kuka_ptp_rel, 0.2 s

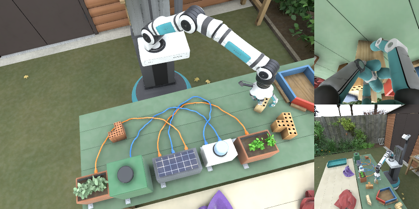R joints -40 46 60 1 64 -49, 612 472 62, 12 13 -98, 1 99 13, 61, tips 0 30 95, 25 -8 147, 16 22 108, -35 48 147, 16 4 113. Torso joints 547. Base. Camera 1044 -46 1028, -48 -1 -88, 16 98 -10

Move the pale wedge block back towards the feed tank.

GRIP(49.1)
SET_index({index_x -4.5, index_y 1.4, index_z 0.0})
SET_ring({ring_x 7.5, ring_y -10.6, ring_z 0.0})
